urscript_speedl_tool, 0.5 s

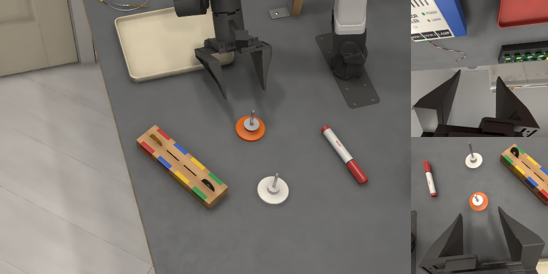R 116 1030 783, 18 78 -59, -95 -1 -30, 75. L 273 985 259, -65 74 -16, 3 -18 -98, 75. Camera 1106, 3 84 55, 100 -4 0

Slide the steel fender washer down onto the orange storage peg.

speedl(in_tool([0.010, -0.007, -0.083, 0.01, 0.01, 0.01]), a=5) # right
rq_move(1) # right
speedl(in_tool([0.000, 0.000, 0.000, 0.00, 0.00, 0.00]), a=5) # left
rq_move(0) # left
